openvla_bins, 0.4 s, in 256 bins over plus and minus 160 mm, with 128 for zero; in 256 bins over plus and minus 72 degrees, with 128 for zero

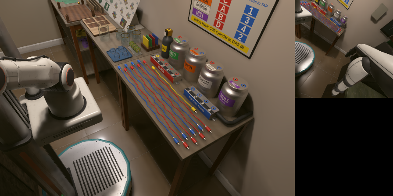R -308 401 417, -2 69 72, 87 -35 36, 99, tips 21 -16 175, 22 148 176, 9 62 106, -14 57 94, -30 55 85. Base. Camera 866, 2 -69 -72

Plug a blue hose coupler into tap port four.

139 100 119 126 134 131 155 128 136 129 128 114 129 128 128 128 128 128 128 128 128 128 128 128 128
